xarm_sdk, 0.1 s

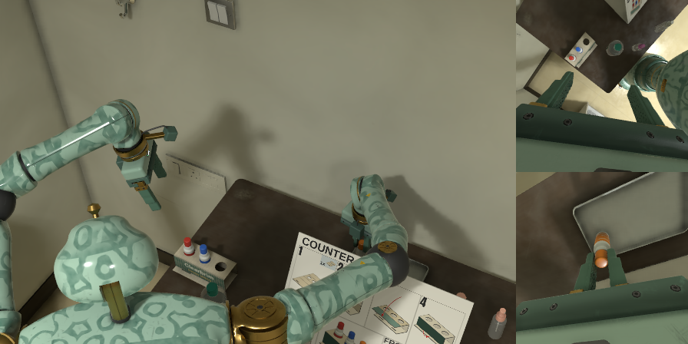R 495 -538 96, 1 1 -100, -71 -70 -2, 18. L 452 -59 442, -4 -26 -97, -99 15 0, 84. Base. Camera -659 -202 1650, 68 -5 -73, -11 -99 -4
right.set_servo_cartesian([495.3, -537.7, 96.2, -179.1, -0.1, -45.2])
right.set_gripper_position(138)
left.set_servo_cartesian([451.8, -58.5, 442.4, 179.9, -15.1, -98.9])
left.set_gripper_position(653)
base.move(0.0, 0.0, 0.0)

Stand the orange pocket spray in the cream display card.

right.set_servo_cartesian([495.0, -538.0, 102.0, -179.2, -0.1, -45.2])
right.set_gripper_position(70)
left.set_servo_cartesian([452.0, -58.6, 442.3, 179.9, -15.1, -98.9])
base.move(0.0, -0.1, 0.0)
